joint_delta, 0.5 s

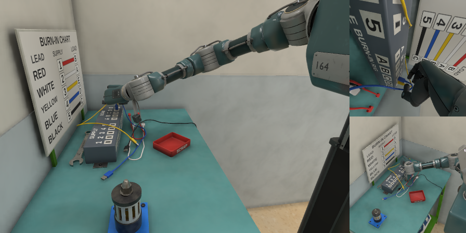R joints 50 55 -70 85 -2 -75 28, 612 -464 911, 0 -88 -48, 100 -1 0, 6, tips 18 32 106, 18 62 108, 7 43 74, -10 40 66, -21 39 59. Torso joints 737. Base. Camera 516 367 1194, -17 -91 -39, -98 17 4

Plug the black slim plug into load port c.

R497503500493498510502501t500500500i500500500m500500500r500500500l500500499 B500500500
